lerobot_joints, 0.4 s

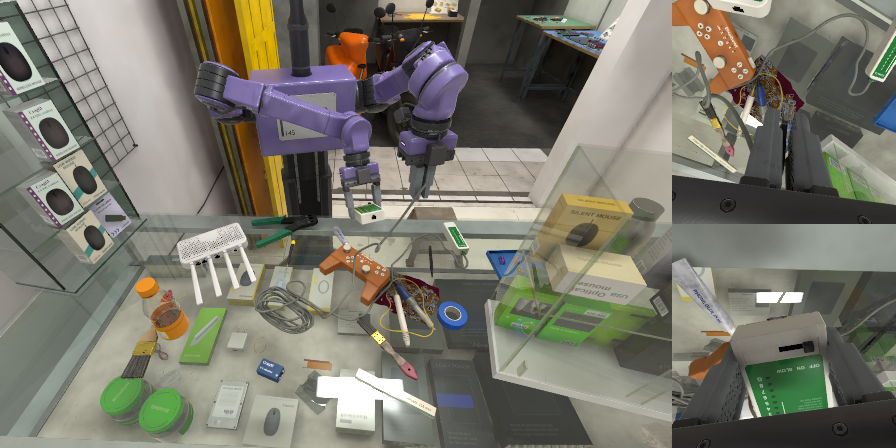R joints 121 0 67 91 -67 -74 109, 508 104 1084, 47 8 -88, -6 100 6, 63. L joints 126 15 55 48 -14 -112 64, 641 176 1233, 9 -1 -100, -5 100 -1, 10. Torso joints 812. Base. Camera 1117 -86 1608, -73 13 -67, 19 98 -1
{"right_j1.pos": 121.0, "right_j2.pos": 0.4, "right_j3.pos": 67.3, "right_j4.pos": 91.5, "right_j5.pos": -66.6, "right_j6.pos": -74.1, "right_j7.pos": 109.1, "right_grip.pos": 67, "left_j1.pos": 125.6, "left_j2.pos": 14.7, "left_j3.pos": 55.1, "left_j4.pos": 47.7, "left_j5.pos": -14.3, "left_j6.pos": -112.3, "left_j7.pos": 64.3, "left_grip.pos": 11, "t1.pos": 811.9, "forward.pos": 0.0, "left.pos": 0.0, "turn_left.pos": 0.0}

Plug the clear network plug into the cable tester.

{"right_j1.pos": 126.9, "right_j2.pos": 3.2, "right_j3.pos": 64.4, "right_j4.pos": 102.1, "right_j5.pos": -85.5, "right_j6.pos": -68.0, "right_j7.pos": 116.9, "right_grip.pos": 57, "left_j1.pos": 124.0, "left_j2.pos": 6.2, "left_j3.pos": 53.8, "left_j4.pos": 34.4, "left_j5.pos": 1.9, "left_j6.pos": -129.6, "left_j7.pos": 79.0, "left_grip.pos": 1, "t1.pos": 812.0, "forward.pos": -0.1, "left.pos": 0.0, "turn_left.pos": 0.0}
